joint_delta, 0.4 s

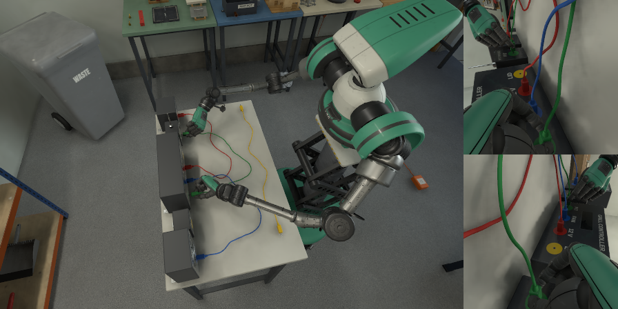R joints 36 30 -19 80 73 -51 -108, 665 -213 867, 80 -1 -61, 0 100 -1, 2, tips 16 36 124, 16 60 125, 6 45 62, -10 42 56, -22 41 51. L joints 51 36 -51 83 69 -32 -85, 666 108 866, 81 1 -59, 0 100 1, 2, tips 15 -35 124, 16 -61 125, 6 -44 65, -10 -42 58, -22 -41 53. Torso joints 249. Base. Camera 620 569 1801, -12 -55 -83, -98 21 0

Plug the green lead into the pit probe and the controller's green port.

R504497499493500501497498t501513495i502486495m500500500r500500500l500500500 L504494499490505500493498t501493499i501507498m500500501r500500500l500500500 B500500500
